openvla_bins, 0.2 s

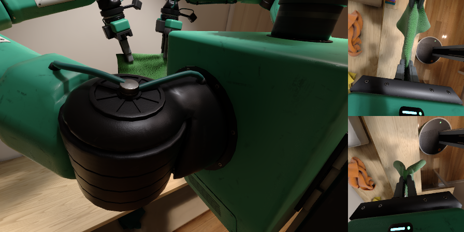R -36 -241 682, -16 88 44, 51 46 -73, 8. L -159 -206 615, 19 76 62, 51 46 -73, 9. Base. Camera 757, 7 -86 -51

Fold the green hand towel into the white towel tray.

129 120 123 128 128 128 11 129 119 123 128 128 128 11 128 128 128
